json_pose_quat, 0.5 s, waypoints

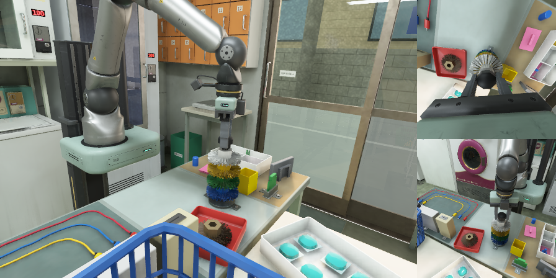R 540 68 189, 0 0 -100, -43 90 0, 41. Camera 891 -463 399, -58 75 -31, 78 62 4
{"arm": {"position": [0.540, 0.068, 0.189], "rotation": [0.001, -0.222, 0.975, 0.001], "gripper": 0.041}}

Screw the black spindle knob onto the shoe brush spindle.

{"arm": {"position": [0.541, 0.068, 0.188], "rotation": [0.001, 0.312, 0.950, 0.000], "gripper": 0.031}}
